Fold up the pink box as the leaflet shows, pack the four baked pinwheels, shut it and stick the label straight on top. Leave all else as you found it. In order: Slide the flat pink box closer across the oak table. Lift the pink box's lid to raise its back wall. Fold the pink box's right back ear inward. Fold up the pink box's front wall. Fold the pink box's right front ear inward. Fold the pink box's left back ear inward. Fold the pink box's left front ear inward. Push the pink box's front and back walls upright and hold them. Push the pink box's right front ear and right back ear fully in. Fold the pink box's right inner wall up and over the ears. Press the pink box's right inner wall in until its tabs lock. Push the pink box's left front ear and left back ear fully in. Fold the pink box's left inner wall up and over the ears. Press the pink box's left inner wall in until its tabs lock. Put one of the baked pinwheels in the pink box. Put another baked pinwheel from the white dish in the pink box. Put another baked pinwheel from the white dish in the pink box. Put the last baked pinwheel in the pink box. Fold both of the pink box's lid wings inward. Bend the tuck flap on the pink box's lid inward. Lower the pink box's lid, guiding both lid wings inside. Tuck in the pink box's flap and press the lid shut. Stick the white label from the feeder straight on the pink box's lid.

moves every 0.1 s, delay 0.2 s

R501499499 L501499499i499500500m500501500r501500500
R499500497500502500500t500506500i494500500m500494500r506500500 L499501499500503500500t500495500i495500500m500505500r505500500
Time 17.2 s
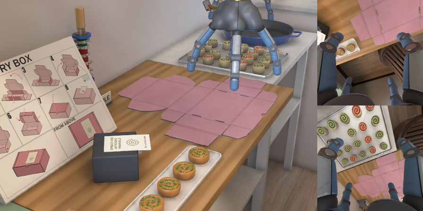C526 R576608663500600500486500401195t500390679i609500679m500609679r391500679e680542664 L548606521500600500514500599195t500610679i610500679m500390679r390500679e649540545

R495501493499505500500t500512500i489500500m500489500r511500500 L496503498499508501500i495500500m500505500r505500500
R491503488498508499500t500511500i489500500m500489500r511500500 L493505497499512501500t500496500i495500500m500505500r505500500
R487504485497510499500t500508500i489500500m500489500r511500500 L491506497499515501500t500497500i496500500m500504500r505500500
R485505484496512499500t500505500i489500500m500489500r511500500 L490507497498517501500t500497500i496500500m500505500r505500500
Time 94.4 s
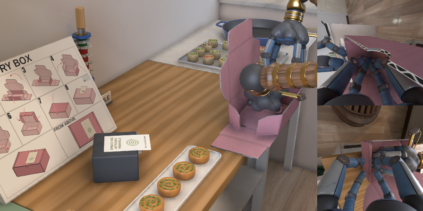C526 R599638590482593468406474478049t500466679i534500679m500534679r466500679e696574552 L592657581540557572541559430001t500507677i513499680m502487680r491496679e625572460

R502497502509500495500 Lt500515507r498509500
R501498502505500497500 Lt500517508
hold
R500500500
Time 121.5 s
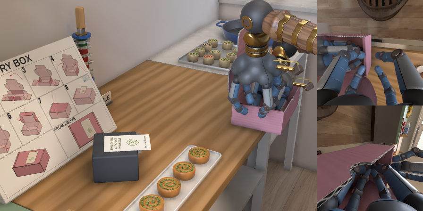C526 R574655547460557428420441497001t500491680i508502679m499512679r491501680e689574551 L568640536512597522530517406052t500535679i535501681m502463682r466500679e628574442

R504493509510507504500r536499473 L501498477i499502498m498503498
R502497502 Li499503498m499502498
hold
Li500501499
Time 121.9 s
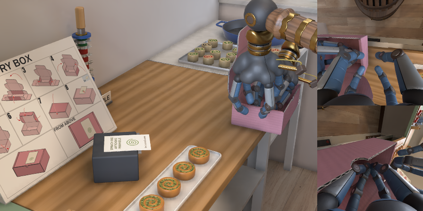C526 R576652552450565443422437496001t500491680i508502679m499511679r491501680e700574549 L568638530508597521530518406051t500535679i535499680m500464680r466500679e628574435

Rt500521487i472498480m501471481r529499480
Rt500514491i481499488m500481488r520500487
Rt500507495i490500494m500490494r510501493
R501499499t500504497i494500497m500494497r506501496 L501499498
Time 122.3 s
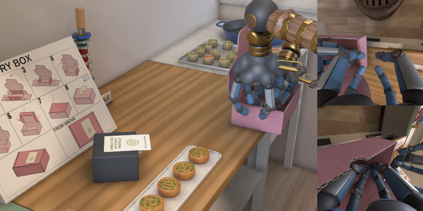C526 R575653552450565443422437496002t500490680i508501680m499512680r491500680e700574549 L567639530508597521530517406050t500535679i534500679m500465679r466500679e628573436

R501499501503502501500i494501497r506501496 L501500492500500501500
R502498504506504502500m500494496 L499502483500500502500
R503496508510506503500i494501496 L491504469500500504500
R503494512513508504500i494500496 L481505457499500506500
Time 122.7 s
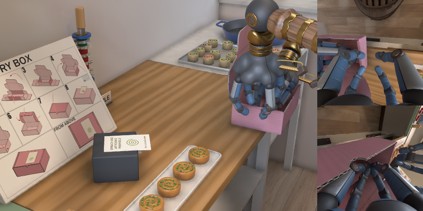C526 R575652553448567447423436495005t500489680i509502680m498513680r489501680e703574549 L567639527507598520529518406050t500535679i534500679m500465679r466500679e629573432

R504494513515510505500t500505497 L471505456499499507500
R504494514515511505500m500493497 L464504461499500507500
R503494514515510505500i494500497r506500496 L460503468498500506500e497499498
R502494515515510505500 L456501473497500506500e495501507
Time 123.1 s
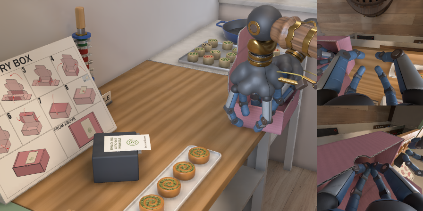C526 R576650559438572470426433492005t500489680i509502680m499514680r489501680e715572547 L555641509498598519528519406050t500535679i534500679m500465679r466500679e630572422

R501496515514509505500 L453500478497500507500
R499498513512508505500t500504497 L453500481496500508500
R494501511508506503500m500494496 L461502487495499508500
R488504510504503502500i495501497r506500497 L472503492495499507500
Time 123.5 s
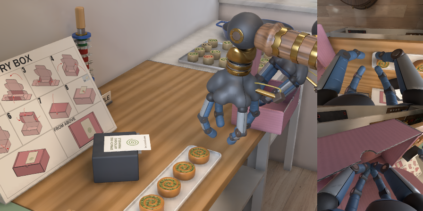C526 R576648566431572491429431487005t500489680i509502680m498513680r489501679e722571544 L536641499490598516526518405050t500535679i534500679m500465679r466500679e627573428

R481504513i495501497r506500497 L485502496496500505500
R477503514m500494497
R475501515i495500497
R475500514
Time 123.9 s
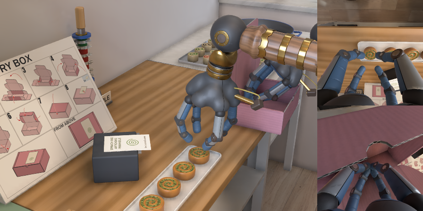C526 R568650572429570498430430486005t500489679i509502679m498514679r489500679e714572545 L526642496483598510525515404050t500535679i534500679m500465679r465500679e627573434

R474499515
R474499515
R474499515m499494497 L501500500
R475499515
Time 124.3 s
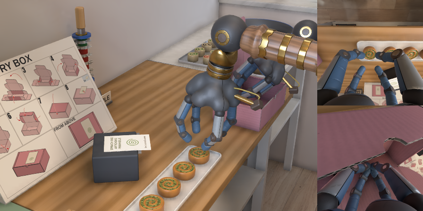C526 R558650578429571498430430486005t500489679i509502679m499514679r489500679e701574547 L526642496482598510525515404050t500535679i534500679m500465679r465500679e627573434

R479496513
R487492508
R506484501499500499500r505500497
R524477498498499498500m500495497
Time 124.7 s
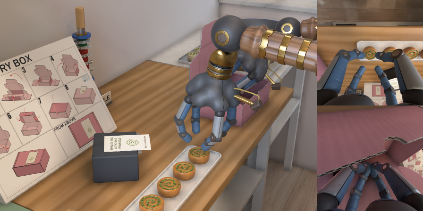C526 R547649584429571498430430486005t500489679i509502679m498514679r489500679e691574549 L526642496482598510525514404050t500535679i534500679m500465679r465500679e627573434

R536473504495497497500t500504498
R539472514492496496500i496500497
R539473521491495494500
R538475522491495494500t500499499i501500500m500502500r499500500
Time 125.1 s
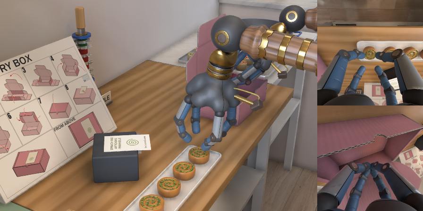C526 R558639585432573492428432488005t500489679i509502679m498514679r489500679e701574548 L526642496482598510525515404050t500535679i534500679m500465679r465500679e627573434

R536478527491497494500t500501499m500499500r501500500
R534483533493499493500
R532487538494501492500t500501500i499500500m499498500
R530490541495503492500t500501499m499497499r503499499
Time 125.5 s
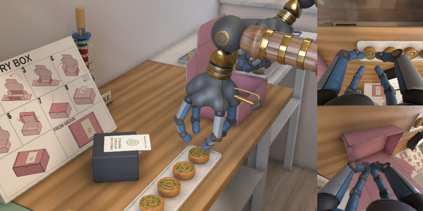C526 R574629596439577480423437493008t500488679i511502679m498515680r488501680e701574549 L526642496482598510525514404050t500535679i534500679m500465679r465500679e627573434

R529490542495504492500t500502499
R529491541496503492500t500497499m499496499
R525492535497503493500
R520494527497502495500t500497500i498501500m499496499
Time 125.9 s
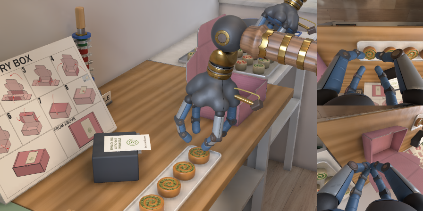C526 R587625614447581476416446501007t500487679i511502680m498514680r488500680e693574553 L526642496482598510525515404050t500535679i534500679m500465679r465500679e627573434

R512496515498501497500t500496500m499496499r503501499
R504498505t500501498i495501496m499494495r506501495
Rt500512493i483501487m499481487r518501487
Rt500520488i473501478m499471477r528502478
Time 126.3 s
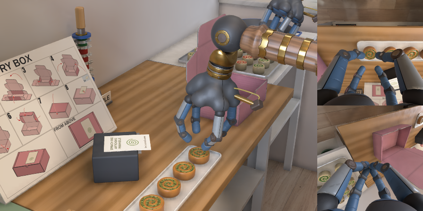C526 R594623623451584474413451505010t500483678i509501679m498513680r490499679e688573556 L526642496482598510525514404050t500535679i534500679m500465679r465500679e627573434

Rm500473479r526502480
Rt500510494i484501489m501482487r517501488
Rt500503498i493501495m501491494r508501495 L501499499
R500499500t500497501i502501500m501500499r500501500
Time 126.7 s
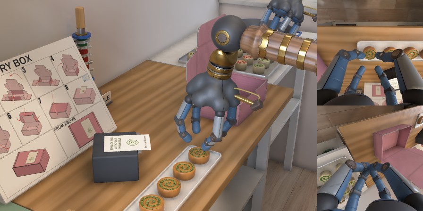C526 R594623623452584475413451505006t500487676i507501676m497512677r491498677e688573556 L526642496482598510525514404050t500535679i534500679m500465679r465500679e627573434

Rr500500499 L502499499
Ri501500500r501500499
Ri499500500
Rt500508496i488500493m501486492r512500493
Rt500516490i477501483m501475483r524500483
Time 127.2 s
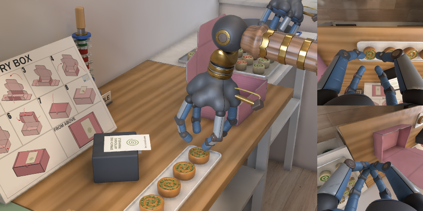C526 R594623623452584475413451505010t500484677i509501677m497513677r490498677e688573556 L526642496482598510525514404050t500535679i534500679m500465679r465500679e627573433

Rt500517489i476501481m501474481r525500481
Rt500509494i485501490m501483489r516501489
Rt500502498i494501497m502493496r507501496
Rt500497501i503500501m502501500r499501501
Rt500497501i502500501m502501500r499501501
hold
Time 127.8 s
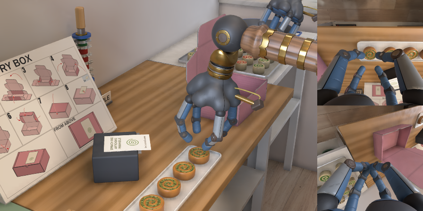C526 R594623623452584475413451505009t500484676i508500676m498513677r491498676e688573556 L526642496482598510525514404050t500535679i534500679m500465679r465500679e627573433

Rt500502499i497500499m501496498r503501498
Rt500510494i485501490m500484490r515501490
Rt500518489i474501481m501473481r525501481
Rt500514491i479501484m501478484r521501484
Rt500507496i488501492m501487492r512501492
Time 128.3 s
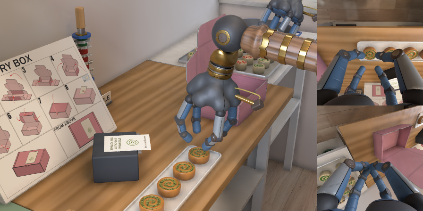C526 R594623623452584475413451505005t500486675i507500675m498511676r492498675e688573556 L526642496482598510525514404050t500535679i534500679m500465679r465500679e627573433

Rt500500499i497500498m501496498r503501498
Rt500496502i503500502m502502501r498501502
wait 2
Rt500504498i495500497m501494497r505500497
Rt500513493i483500488m501482488r517500488
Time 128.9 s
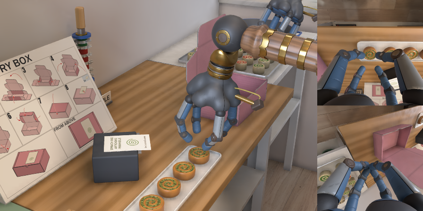C526 R594623623452584475413451505012t500483677i510499677m500514677r490499677e688573556 L526642496482598510525514404050t500535679i534500679m500465679r465500679e627573433

Rt500520488i473501479m501472479r527501479
Rt500513492i481501486m500481486r519501486
Rt500506497i490500494m500490494r510500494
Rt500499500i499500499m500499499r501500499
Rt500497502i503500502m500502502r497499502
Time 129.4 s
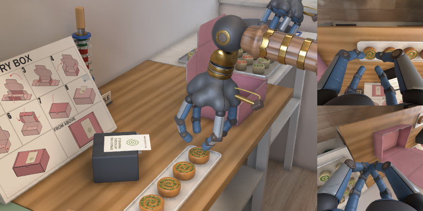C526 R594623623452584475413451505006t500486676i508499675m500512675r492499675e688573556 L526642496482598510525514404050t500535679i534500679m500465679r465500679e627573433

Rt500498501m500502501
hold
Rt500504497i494500496m500493496r506500496
Rt500513492i481500487m500480487r519500487
Rt500520487i472500479m500471479r528500479
Rt500512493i482500488m500481488r518500488
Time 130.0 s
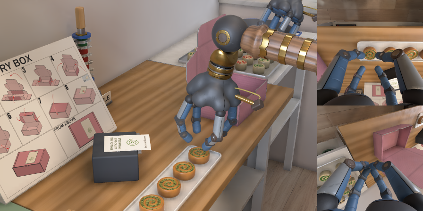C526 R594623623452584475413451505008t500485676i509499675m500513676r491499676e688573556 L526642496482598510525514404050t500535679i534500679m500465679r465500679e627573433

Rt500505497i491500494m500490494r509500494
Rt500499500i499500500m500499500r501500500
Rt500497502i503500502m499502502r498500502
Rt500498501i502500501
hold
Rt500506497i493500496m500493496r507501496
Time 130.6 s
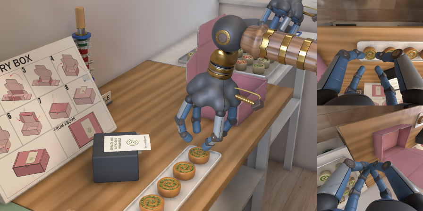C526 R594623623452584475413451505011t500483677i510499676m499514677r490498677e688573556 L526642496482598510525514404050t500535679i534500679m500465679r465500679e627573433

Rt500515492i480500488m500481487r518501487
Rt500521487i471500479m500472478r527501478
Rt500513493i481500488m500482487r518500487
Rt500506497i490500494m500491494r509500494
Rt500499500i499501500m501500500r501500500
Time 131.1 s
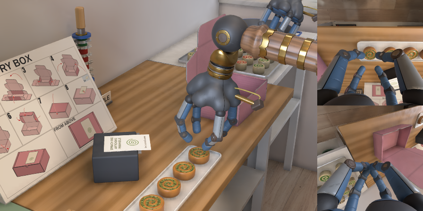C526 R594623623452584475413451505006t500486676i507499675m499512675r491499676e688573556 L526642496482598510525514404050t500535679i534500679m500465679r465500679e627573433

Rt500498500i502501501m501503501r498499501
Rt500498501
hold
Rt500504498i495501497m500494497r505499497 L500500499t500502500i502500500m500499500r498500500
Rt500513493i483501489m500482489r517499489 L499508501t500507500i508500500m500493500r493500500
Rt500517489i476501483m501476483r523499483 L498518503t500510500i510500500m500491500r490500500
Rt500510494i486501491m501486491r514499491 L498522503m500492500
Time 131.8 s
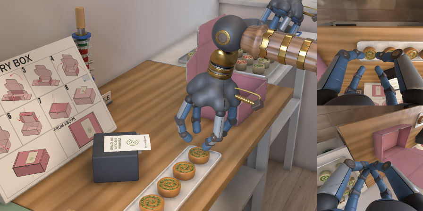C526 R594623623452584475413451505009t500485677i508500676m499513676r491498676e688573556 L526643496482598510525515404052t500536679i535500679m500464679r464500679e627573434

Rt500502498i495500497m501495497r505499497 L499520501
Rt500497501i503500502m501503502r497500502 L500516501501500501500
L501513500
Rm500501501 L501508499
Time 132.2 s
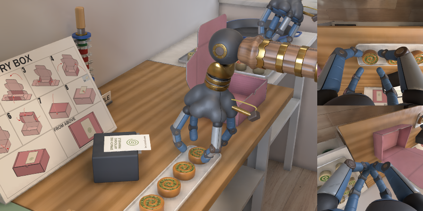C526 R594623624452584475413451505008t500485676i507499675m499513675r491498675e688573556 L525652498482598510525515404070t500545679i544500679m500456679r456500679e627573437

Rt500502499i498500499m500497499r502500499
Rt500511494i485500490m500485490r516500490
Rt500519489i475501481m501474481r526500481
Rt500515491i479501485m501479485r521500485 Lt500501501
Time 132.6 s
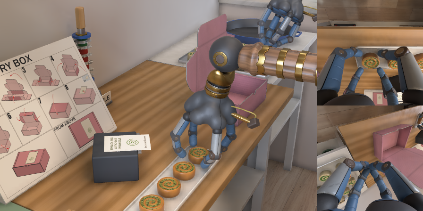C526 R594623623452584475413451505008t500485676i508499676m499513676r491498676e688573556 L525655498482598511525515404069t500544678i544500679m500455679r455500679e627573437

Rt500508496i488500493m500489493r512500493 L501501499
R501499499t500501500i497500499m500497499r503500499
Rt500497501i503499502m500502502r498501502
Ri502499501 Lt500502501
Li501501500
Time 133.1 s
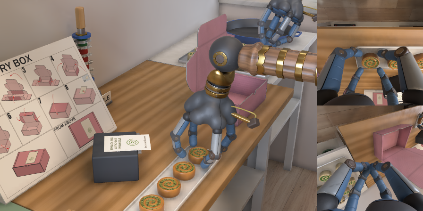C526 R594623623452584475413451505009t500484677i508500676m499514676r490499676e688573556 L525655497482598510525515404069t500544679i544500679m500455679r455500679e627573437

Rt500503499i497500498m500496498r504501498
Rt500512493i484500489m500484489r516501489
Rt500520488i473500480m499473480r526501480 Lt500503501
Rt500514492i480500486m499480486r520501486
Rt500507496i489500493m500489493r511500493
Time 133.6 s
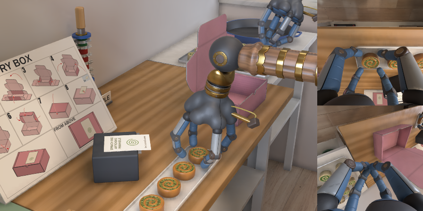C526 R594623623452584475413451505006t500487676i507500675m499512675r492499675e688573556 L525655497482598510525515404069t500544679i545500679m500455679r455500679e627573437

Rt500500499i498500499m500498499r502500499
Rt500497501i502500502m500502502r497500501
hold
Lt500503501
Rt500505497i493501495m500492495r507500496 Lt500499501i498499500m500503500r503500500
Rt500514492i480501486m501479486r520500487 Lt500496500i496499500m500505500r505500500
Rt500520488i473501479m501471479r528500480 Lt500495500m500505500r505500500
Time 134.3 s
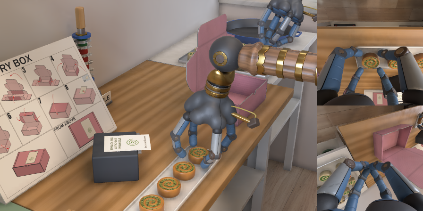C526 R594623623452584475413451505010t500484676i508500676m499514677r490499676e688573556 L525655497482598510525515404069t500544679i545500679m500456679r456500679e627573437

Rt500513493i481501487m500480487r519500487 Lt500495500i495500500m500506500r505500500
Rt500506497i489500494m500489494r510501494 Lt500496500i496500500m500506500r505500500
Rt500499500i498500499m500498499r502501499 Lt500496500i496500500m500506500r505500500
Rt500497501i502499501m500502501r498501501 Lt500496500i496500500m500506500r505500500
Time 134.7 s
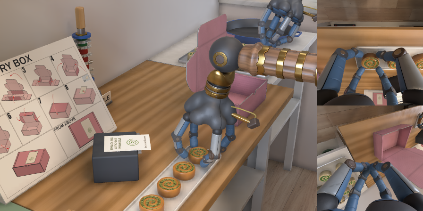C526 R594623623452584475413451505006t500487676i507500675m499512675r492499675e688573556 L525655497482598510525515404055t500537678i539500679m500463679r462500679e627573437

Lt500501500i496500500m500501499r501500499
Li499500500m500500499r500500499
Rt500504498i495500497m499494497r505501497 Lt500497499i496500498m500507497r506500498
Rt500512493i483500489m499482489r517501489 L501499500t500494498i494500497m500511496r510500497
Rt500519488i473499480m499472480r527501480 L501492500m500510497
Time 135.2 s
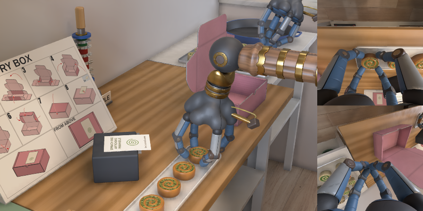C526 R594623623452584475413451505012t500483677i509499676m499514677r490499676e688573556 L525655497482598511525515404053t500537678i537500679m500464679r463500679e627573437

Rt500513492i481500487m499480486r519501487 L501483500i494500498
Rt500506497i490500494m500490494r510501494 L502472501501500502500r508499497
Rt500499500i499500499m500499499r501500499 L504466505502500504500
Rt500497501i503500501m500502501r497500501 L510467518503501505500e500499484
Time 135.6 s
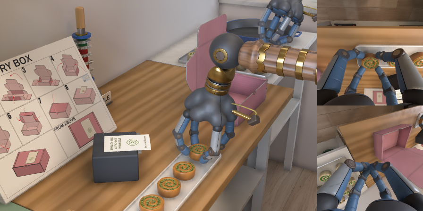C526 R594623624452584475413451505006t500486676i507499675m498512675r492499675e688573556 L525648498481597511525516404050t500536678i536500678m501466679r465500679e627573434

Rr498500501 L518471533504501506500
Ri501501501 L522476541504501505500
Rt500504498i495501498m500495497r505500498 L523482544503501504500
Rt500513493i482501489m500483489r517500489 L524486546502501504500
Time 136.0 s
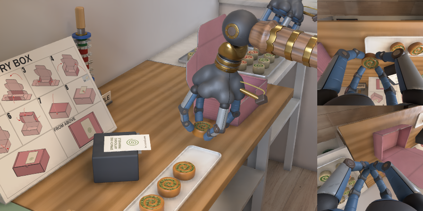C526 R594623623452584475413451505012t500483677i509499676m498514677r489499676e688573556 L530636508473595516522522405050t500536678i536500678m501466679r465500679e627573429

Rt500520488i472501480m500473480r527501480 L524488546502501504500
Rt500513493i481500487m500481487r519500487 L523489546503501503500
Rt500506497i490500494m500490494r510500494 L523491546503501503500
Rt500499500i499499499m500498499r501500499 L523493546502501503500
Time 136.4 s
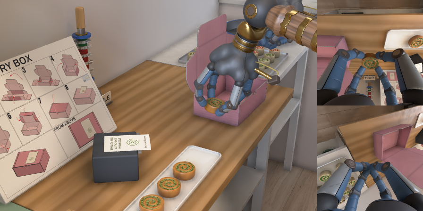C526 R594623624452584475413451505005t500487675i506500675m498512675r492499675e688573556 L540630528468593519520526406050t500536678i536500678m501466679r465500679e628574435

Rt500497501i503499501m500502501r497499501 L524494546502501503500i493499497m499508497r508500497
Ri502499501m500501501r498499501 L524495547502501503500
Rr499500501 L522496547502501503500
Rt500504498i495500497m500493497r505500497 L521498546502501503500
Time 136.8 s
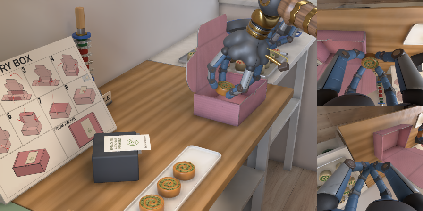C526 R594623624452584475413451505011t500484677i509499676m498514676r489498676e688573556 L550628549464591522517530406050t500536678i536500678m500466679r465501679e629574446

Rt500513493i482500489m501480489r518500489 L522501546502501503500
Rt500520488i472500480m501470480r528500480 L520504547503501503500
Rt500514492i480500487m501479487r520501487 L517507545503501503500e509494535
Rt500507496i490500493m500489493r511500493 L511513536503501503500
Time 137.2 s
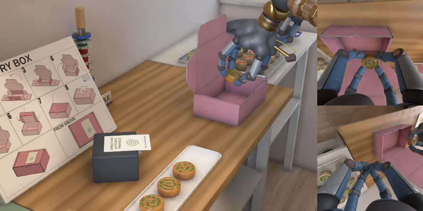C526 R594623624452584475413451505005t500486676i507499675m498511675r491498675e688573556 L559628571461588525515533407050t500536678i536500678m500466679r465501679e631572461

Rt500501500i498499499m500498499r502500500 L506516525502501503500
Rt500498501i502499501m500501501r498500501 L500511510
L499503501501500501500
L499499497
